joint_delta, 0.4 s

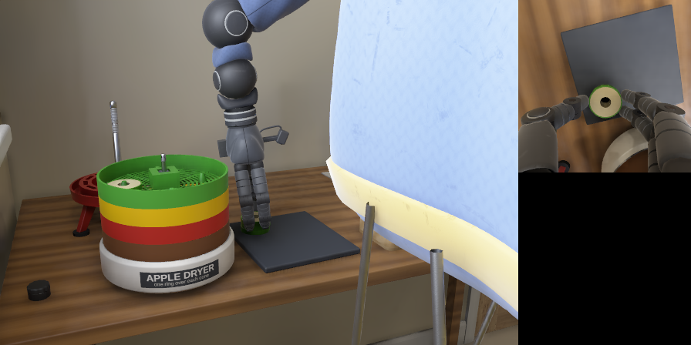R joints 96 14 -123 102 -65 2 17, 673 -25 47, -5 -12 -99, -93 36 1, 52, tips 0 -38 177, 15 37 178, -15 37 178. Torso joints 766. Base. Camera -141 389 400, 85 -44 -28, -46 -89 0

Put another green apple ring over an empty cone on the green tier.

R507504505510495504505483t500505499i500496499m500496500 B500500500
